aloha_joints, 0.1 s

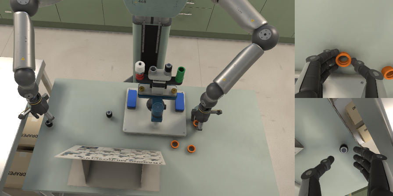R joints 92 55 -124 72 -59 10 -128, 546 -492 105, 0 0 -100, -53 -85 0, 49, tips 0 -35 145, 23 33 147, 0 33 147, -23 33 147. L joints 84 40 -125 92 -51 -6 -39, 492 265 22, 0 -1 -100, 100 -1 0, 36, tips 0 26 145, 23 -21 146, 0 -27 147, -23 -21 146. Torso joints 785. Base. Camera 1100 -31 1182, -54 2 -84, -4 100 5
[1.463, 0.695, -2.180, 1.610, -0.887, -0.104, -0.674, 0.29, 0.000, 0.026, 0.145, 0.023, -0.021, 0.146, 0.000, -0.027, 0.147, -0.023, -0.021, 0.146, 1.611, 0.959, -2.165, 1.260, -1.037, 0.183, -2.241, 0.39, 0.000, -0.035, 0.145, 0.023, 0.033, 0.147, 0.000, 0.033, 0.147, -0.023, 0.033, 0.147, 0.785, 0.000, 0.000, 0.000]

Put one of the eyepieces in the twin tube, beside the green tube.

[1.463, 0.696, -2.180, 1.612, -0.886, -0.105, -0.673, 0.17, 0.000, 0.021, 0.143, 0.023, -0.021, 0.146, 0.000, -0.021, 0.146, -0.023, -0.022, 0.146, 1.566, 0.939, -2.170, 1.219, -0.990, 0.193, -2.269, 0.40, 0.000, -0.035, 0.145, 0.023, 0.032, 0.147, 0.000, 0.033, 0.147, -0.023, 0.032, 0.147, 0.785, 0.000, 0.000, 0.000]
